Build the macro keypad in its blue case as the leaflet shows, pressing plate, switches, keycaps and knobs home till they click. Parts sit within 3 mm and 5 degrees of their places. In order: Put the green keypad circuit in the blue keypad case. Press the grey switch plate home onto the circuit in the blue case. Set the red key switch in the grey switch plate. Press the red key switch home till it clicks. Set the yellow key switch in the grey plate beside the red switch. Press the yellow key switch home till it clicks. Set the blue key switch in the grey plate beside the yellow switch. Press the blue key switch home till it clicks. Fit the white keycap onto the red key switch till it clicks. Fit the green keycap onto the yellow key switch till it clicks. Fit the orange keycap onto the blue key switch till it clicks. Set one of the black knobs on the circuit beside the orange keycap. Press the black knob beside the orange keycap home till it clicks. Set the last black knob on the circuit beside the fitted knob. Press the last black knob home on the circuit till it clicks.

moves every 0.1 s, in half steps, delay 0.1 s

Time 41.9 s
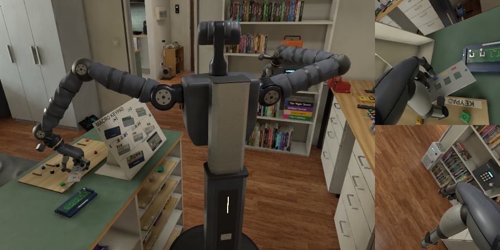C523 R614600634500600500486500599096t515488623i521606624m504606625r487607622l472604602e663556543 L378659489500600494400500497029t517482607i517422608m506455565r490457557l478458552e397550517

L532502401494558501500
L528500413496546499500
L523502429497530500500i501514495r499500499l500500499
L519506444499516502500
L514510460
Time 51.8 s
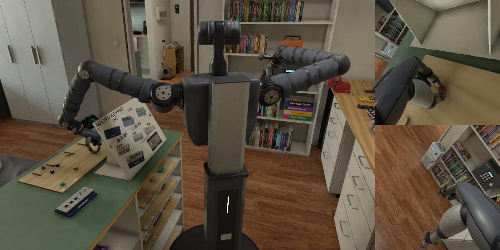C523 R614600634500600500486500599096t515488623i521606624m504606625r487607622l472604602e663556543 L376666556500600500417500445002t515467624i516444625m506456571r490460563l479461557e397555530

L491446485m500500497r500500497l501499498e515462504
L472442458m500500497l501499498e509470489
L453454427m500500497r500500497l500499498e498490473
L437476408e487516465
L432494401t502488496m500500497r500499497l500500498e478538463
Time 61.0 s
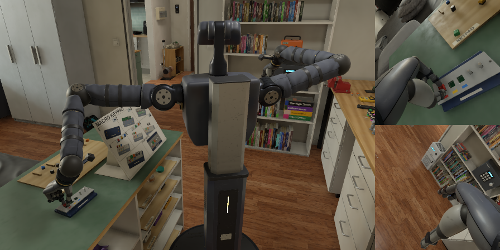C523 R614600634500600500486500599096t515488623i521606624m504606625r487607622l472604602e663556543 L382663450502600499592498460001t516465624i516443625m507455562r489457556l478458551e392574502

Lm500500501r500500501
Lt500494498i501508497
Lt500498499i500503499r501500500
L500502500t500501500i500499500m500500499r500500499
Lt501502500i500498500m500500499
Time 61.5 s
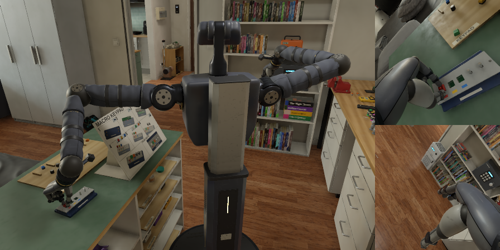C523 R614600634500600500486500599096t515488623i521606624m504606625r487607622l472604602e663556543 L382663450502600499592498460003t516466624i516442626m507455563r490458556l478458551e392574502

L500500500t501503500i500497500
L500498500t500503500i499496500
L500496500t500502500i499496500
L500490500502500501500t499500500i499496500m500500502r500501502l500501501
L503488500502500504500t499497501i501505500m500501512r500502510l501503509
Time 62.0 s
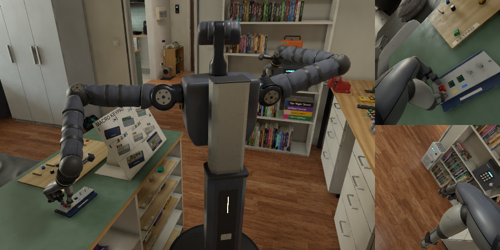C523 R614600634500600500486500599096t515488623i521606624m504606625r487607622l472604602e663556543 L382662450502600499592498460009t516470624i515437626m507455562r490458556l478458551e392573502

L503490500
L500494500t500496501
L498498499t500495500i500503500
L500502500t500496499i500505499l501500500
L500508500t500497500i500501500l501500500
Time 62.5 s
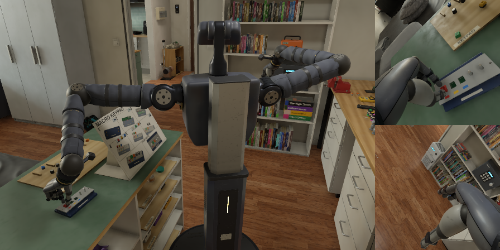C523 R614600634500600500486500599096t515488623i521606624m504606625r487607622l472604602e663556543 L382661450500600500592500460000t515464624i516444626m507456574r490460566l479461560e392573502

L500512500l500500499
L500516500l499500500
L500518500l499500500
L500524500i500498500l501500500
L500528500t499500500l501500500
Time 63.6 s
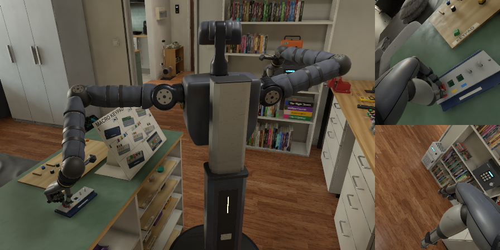C523 R615601634500600500486500599096t515488623i521606624m504606625r487607622l472604602e663557543 L382663450500600499592500460000t515464625i516442626m507456574r490460566l479461560e392575502

L495468513501506498500t500510499i499492499
L493452532500514500500t500510499
L484458569500532500500t500506500
L477476601500552500500t501501500
L470490613502566501500i500500501
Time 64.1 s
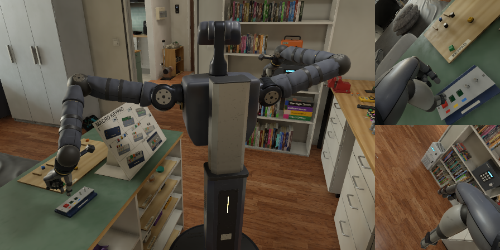C523 R615601634500600500486500599096t515488623i521606624m504606625r487607622l472604602e663556543 L379654464500600499579500439013t514473624i515434625m507456574r490460566l479461560e394561509

L469498615503574500500
L469500615501578498500
L471500615500578500500e510470536
L473498616500574500500e510476536
L473500613500570500500e508484532
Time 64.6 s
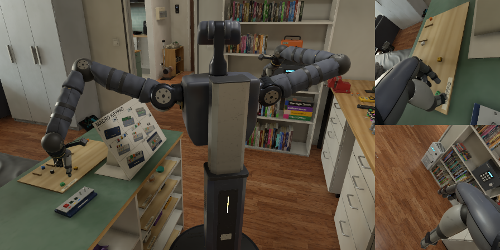C523 R614600634500600500486500599096t515488623i521606624m504606625r487607622l472604602e663556543 L370654496500600499520499402012t515473624i515434626m507456574r490460566l479461560e397550518

L473504603502562501500
L475510590503548500500
L481520569501532498500
L489530547500518500500
L495532526
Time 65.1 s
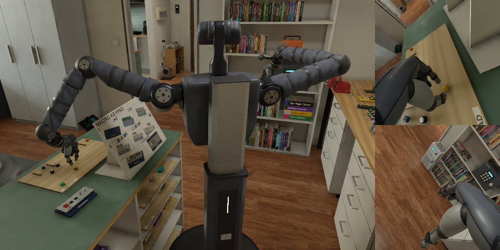C523 R614600634500600500486500599096t515488623i521606624m504606625r487607622l472604602e663556543 L364658518500600499479499402012t515473624i515434626m507456574r490460566l479461560e397551522

L498526509
L500514500
L500504500
hold
hold
L500508500
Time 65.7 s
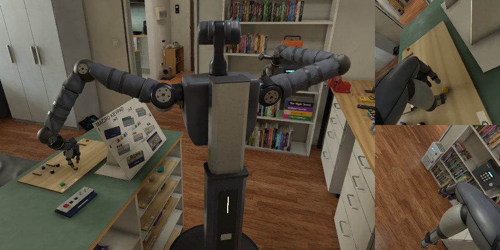C523 R614600634500600500486500599096t515488623i521606624m504606625r487607622l472604602e663556543 L364662519500600500479500402012t515473624i515434626m507456574r490460566l479461560e396553521

L498516499
L500518497
L500516500t500497501i501506500
L500512500i501507500
L500506500t500496500i501507499
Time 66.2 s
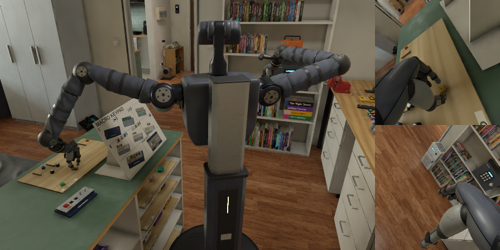C523 R614600634500600500486500599096t515488623i521606624m504606625r487607622l472604602e663556543 L364666519500600500479500402010t515471624i516437626m507456574r490460566l479461560e395556520

Lt500495500i501507500
Lt499495500i500506500
Lt500498499i500502499
Lt501494498i501506497m500500499r500500499l500500499
Lt501489496i502510495m500500497r500500497l500500497
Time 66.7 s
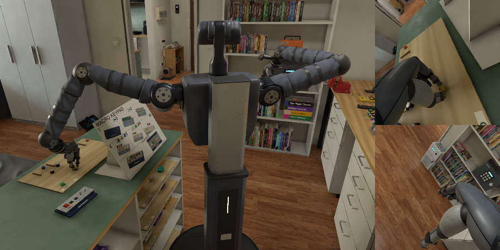C523 R614600634500600500486500599096t515488623i521606624m504606625r487607622l472604602e663556543 L364666519500600500479500402005t515469625i516443626m507456574r490460566l479461560e395556519

Lt501487496i502512495l501500497
L501496498t501487496m500500497r500500497
L501472496500494500500m500500497r500500497l501499497
L504448485500486500500m500500497e514466521
L516442454500466500500m500500497r500500497e516462515
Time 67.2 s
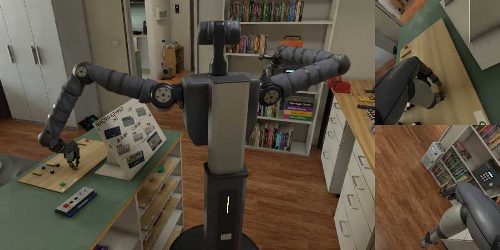C523 R614600634500600500486500599096t515488623i521606624m504606625r487607622l472604602e663556543 L364662518500600500483500402002t515467624i516444625m507456570r490460561l479460555e397552522

L527452420500444500500m500500497r500499497l500500498e514466498
L532474401500430500500e505484484
L532492393500426500500m500500497r500499497l500500498e497502478
L531502395500426500500
L532502398499426502500m500500497r500499498l500499499
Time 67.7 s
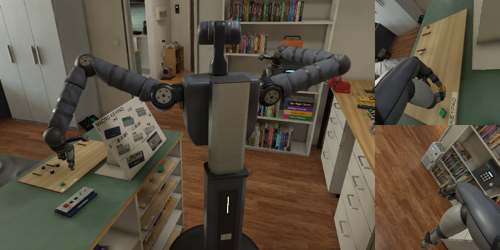C523 R614600634500600500486500599096t515488623i521606624m504606625r487607622l472604602e663556543 L372654495500600500539500408002t515467624i516444625m507456566r490459557l479460552e398549518

L533502396497426500500
L533500396498428499500
L531502405500438500500m500499499r500498499l500499499
L528502415499450502500
L523504429497466500500
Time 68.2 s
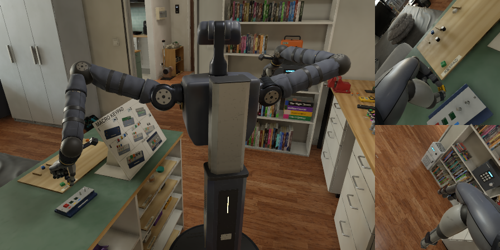C523 R614600634500600500486500599096t515488623i521606624m504606625r487607622l472604602e663556543 L381654467499600500587500451003t515467624i516444625m507455563r490457556l478459551e395556510

L517508445498482499500
L511512463
L507514478500498500500
hold
L500502497
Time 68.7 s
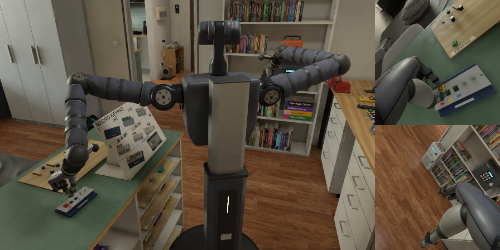C523 R614600634500600500486500599096t515488623i521606624m504606625r487607622l472604602e663556543 L384656456500600499593500462003t515467624i516444625m507455563r490457555l478458551e393564506

hold
hold
L503506500497498500500
L503514500497496500500
L500518500
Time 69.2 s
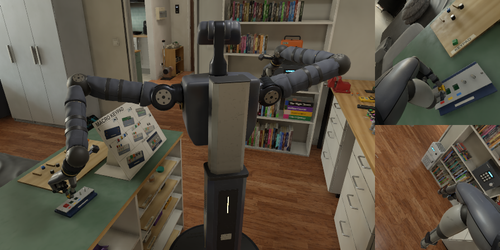C523 R614600634500600500486500599096t515488623i521606624m504606625r487607622l472604602e663556543 L385657456500600498593500463003t515467624i516444625m507455563r490457555l478458551e393565506

L500518500
L500516500
L500512500
L500510500
L500510500
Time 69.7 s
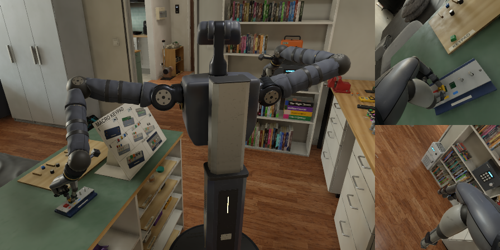C523 R614600634500600500486500599096t515488623i521606624m504606625r487607622l472604602e663556543 L384661456500600498593500464003t515467624i516444625m507455563r490457555l478458551e393567505

hold
hold
hold
L500502500t501494498i501506498
Lt500501500i500501500
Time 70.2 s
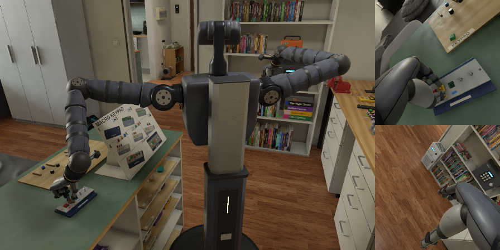C523 R614600634500600500486500599096t515488623i521606624m504606625r487607622l472604602e663556543 L384663456499600498593500464003t515467624i516444625m507455563r490457555l478458551e393568504

Lt500502500i500499500
Lt500502500i500497500
L500498500t500502500i500497500
L500496500t500502500
L501490498503500500500t500501500i499497500m500500502r500501502l500501501
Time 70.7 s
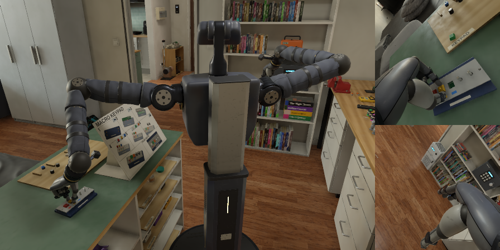C523 R614600634500600500486500599096t515488623i521606624m504606625r487607622l472604602e663556543 L384663456500600498593500464008t515470624i516440625m507455563r490457555l478458551e393567504

L501486498504500498500t500496500i500503500m499502512r500503511l501503509
L501490498t500495500
L500494500
L500500500t500496500i500502500
L500504500t500496500
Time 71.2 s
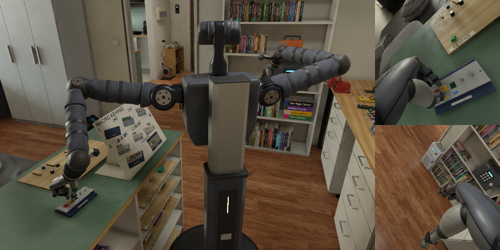C523 R614600634500600500486500599096t515488623i521606624m504606625r487607622l472604602e663556543 L385660456500600500593500464001t515466624i516443625m506457574r490460566l479461559e393567505

L500508500t500498499i500503499m500500499r500500499
L500512500t500498500i500501500m500499500r499500500
L500516500t500498499i500503499m500500499r500500499
L500518500t501494498i501506498m500500498r500500498l500499498
L500522500i501505498m500500497r500500497l501500497
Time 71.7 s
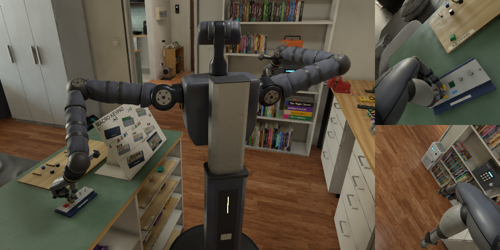C523 R615601634500600500486500599096t515488623i521606624m504606625r487607622l472604602e663556543 L385662455500600500593500464000t515463624i516445625m506456574r490460566l479461560e393569504

L500526500t501495499m500500497r500500497
Lm500500497r500500497l500500498
hold
Lm500500497r500499498l500499499
hold
L500522500
L500508500
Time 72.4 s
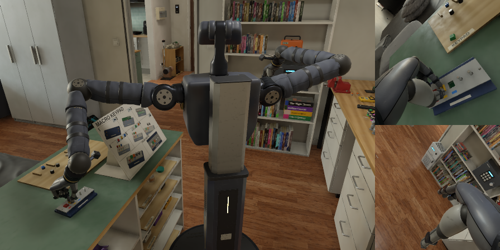C523 R615601634500600500486500599096t515488623i521606624m504606625r487607622l472604602e663556543 L384663455499600499593500464000t515463623i517445624m506456568r490459561l479460556e393569504

L499488502t500496499i500503499l500500499
L489468511t500499500i500501500l500500499
L473452527502502501500t500503500i500497500l500500501
L451458556500508500500t500510501i499489501m500500502r500500502
L428476579500514500500t500510501i499489501m500501504r500501503
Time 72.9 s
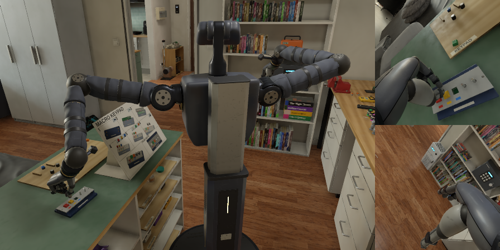C523 R614600634500600500486500599096t515488623i521606624m504606625r487607622l472604602e663556543 L380656460500600500593500463000t515462623i517446624m506456568r490459561l478460555e395558509

L415492589500516500500m500500505r500502503l500500502
L411500591500518500500i499496501m500501503r500501503e514464531
L411500591500520500500t500502500m500500502l500500502e509476527
L414498590500520500500i499499500m500500502e507484521
L414498590502518501500r500500501e503492515
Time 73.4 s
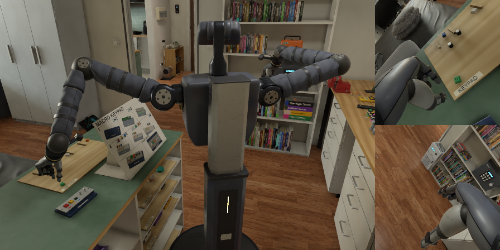C523 R614600634500600500486500599096t515488623i521606624m504606625r487607622l472604602e663556543 L357654484501600500585499447011t515472624i515435625m506457573r490460565l478460558e398548517

L414498590502518501500l501500501e500502513
L414500590500520500500e497510510
L415502589499518502500e493520509
L422504581500514503500l500501501e489528507
L431506573502512501500
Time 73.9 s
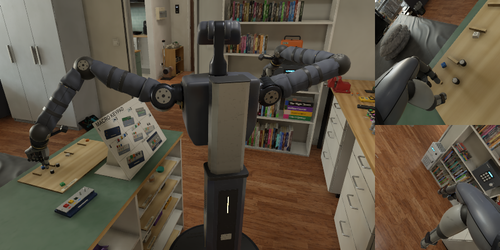C523 R614600634500600500486500599096t515488623i521606624m504606625r487607622l472604602e663556543 L333654509501600499575499433012t515472624i515434625m506457574r490460566l479460559e396552520

L446518557502508501500
L462530539
L480534520
L494528508
L500516503
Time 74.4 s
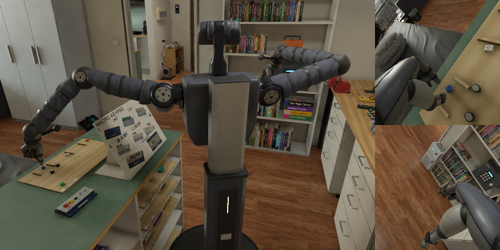C523 R614600634500600500486500599096t515488623i521606624m504606625r487607622l472604602e663556543 L322661520500600500571500430012t515472624i515434625m506457574r490460566l479461560e394562517

hold
hold
hold
L503502502500496500500
L508504506500492500500
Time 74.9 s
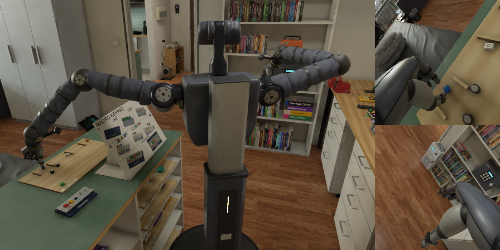C523 R614600634500600500486500599096t515488623i521606624m504606625r487607622l472604602e663556543 L322662520500600500572500431012t515472624i515434625m506457574r490460566l479461560e393562517

L506506505500492500500
L502510501
L500516500
L500518500t500496500i500503500
L500514500i501504500
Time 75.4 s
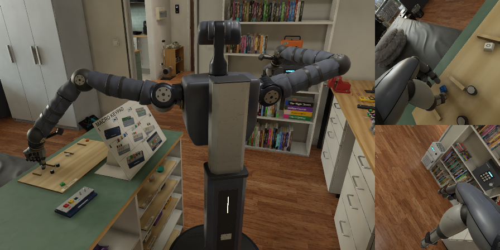C523 R614600634500600500486500599096t515488623i521606624m504606625r487607622l472604602e663556543 L323665521500600500575500434011t515472624i515435625m506457574r490460566l479461560e393562517

Lt500496500
Lt500496500i501504500
Li500504500
Lt500496500i500504500
Lt499500500i499500500
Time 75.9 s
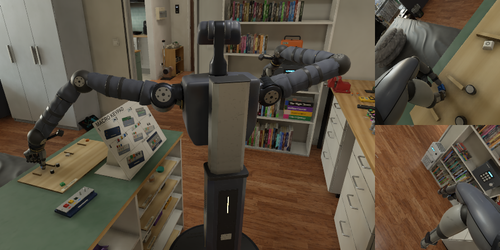C523 R614600634500600500486500599096t515488623i521606624m504606625r487607622l472604602e663556543 L323666521500600500575500434003t515467625i516440626m506457574r490460566l479461560e393563516

Lt500495498i500504498m500500499l500500499
Lt501491497i502509497m500500497r500500497l501500497
L501496498t501488496i502512496
L502470494m500500497r500500497
L509442485500498500500t501489497m500500497r500500497l501500497
L531440451500494500500m500500497r500500497e515450519
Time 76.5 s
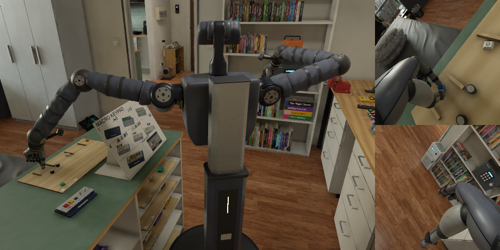C523 R614600634500600500486500599096t515488623i521606624m504606625r487607622l472604602e663556543 L323662520500600500575500434001t515465624i516442625m506456571r490460563l479461557e394558518

L552456417500490500500t502488497m500500497r500500497
L562478398498488499500m500500497r500500497l500500498
L564494392498488499500
L570502395500486500500i502511496m500500497r500499498l500499498e501496486
L578502403500486500500e500500490
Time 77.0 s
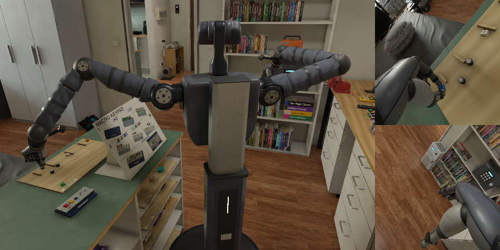C523 R614600634500600500486500599096t515488623i521606624m504606625r487607622l472604602e663556543 L338654496499600500581500442000t515464624i516442625m507456567r491461559l479461553e397550517

L586500410498486499500m500500497r499499499e499502489
L594500416498486499500r499499499l500499499e498504486
L601502426498486499500e497508488
L604502434498486499500m500499499r500499499
L598502442498488499500
